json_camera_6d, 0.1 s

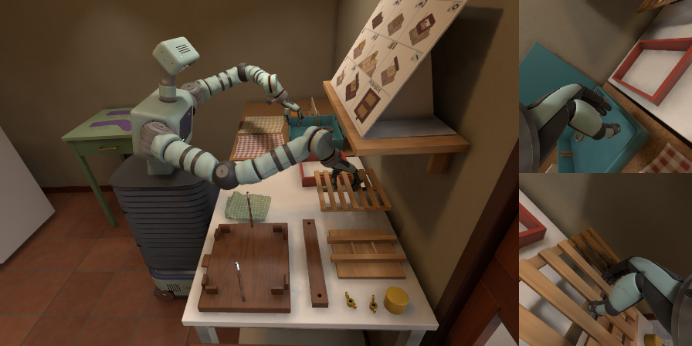R 278 43 895, 8 83 55, 99 -3 -10, 42, tips 13 12 105, 18 66 105, 3 66 105. L 156 -231 1263, 8 83 55, -98 -5 21, 26, tips 13 -20 105, 18 -58 105, 4 -59 106. Base. Camera 1455, -8 -83 -55
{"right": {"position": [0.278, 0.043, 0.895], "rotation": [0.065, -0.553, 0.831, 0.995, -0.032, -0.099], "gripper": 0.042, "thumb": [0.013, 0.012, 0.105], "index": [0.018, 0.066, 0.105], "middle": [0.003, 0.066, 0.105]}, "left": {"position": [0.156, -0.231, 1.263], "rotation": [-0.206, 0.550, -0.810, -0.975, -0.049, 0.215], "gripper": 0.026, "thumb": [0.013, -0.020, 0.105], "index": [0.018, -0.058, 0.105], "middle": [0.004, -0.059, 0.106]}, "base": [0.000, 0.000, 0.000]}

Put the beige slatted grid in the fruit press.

{"right": {"position": [0.262, 0.023, 0.847], "rotation": [0.064, -0.553, 0.831, 0.995, -0.032, -0.098], "gripper": 0.027, "thumb": [0.014, 0.034, 0.100], "index": [0.018, 0.052, 0.102], "middle": [0.004, 0.056, 0.103]}, "left": {"position": [0.156, -0.230, 1.263], "rotation": [-0.206, 0.549, -0.810, -0.975, -0.050, 0.215], "gripper": 0.027, "thumb": [0.013, -0.020, 0.105], "index": [0.018, -0.058, 0.105], "middle": [0.004, -0.059, 0.106]}, "base": [0.000, 0.000, 0.000]}
